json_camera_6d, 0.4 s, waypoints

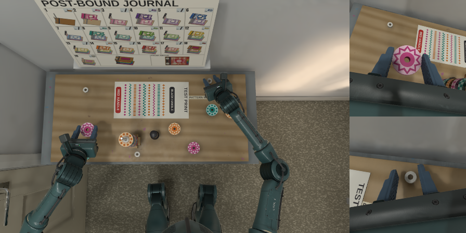R 158 -165 1169, -26 -57 78, 94 -34 6, 37. L -325 48 964, 0 -63 78, 100 0 1, 51. Base. Camera 1185, 1 -13 -99
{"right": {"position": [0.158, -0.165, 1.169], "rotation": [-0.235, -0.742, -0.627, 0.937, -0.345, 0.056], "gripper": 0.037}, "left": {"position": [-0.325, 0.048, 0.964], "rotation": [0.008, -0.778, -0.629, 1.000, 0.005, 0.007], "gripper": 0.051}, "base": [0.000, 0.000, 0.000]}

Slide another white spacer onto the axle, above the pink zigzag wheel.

{"right": {"position": [0.158, -0.165, 1.169], "rotation": [-0.235, -0.742, -0.627, 0.937, -0.345, 0.056], "gripper": 0.037}, "left": {"position": [-0.219, 0.118, 0.863], "rotation": [0.252, -0.738, -0.626, 0.934, 0.354, -0.040], "gripper": 0.042}, "base": [0.000, 0.000, 0.000]}
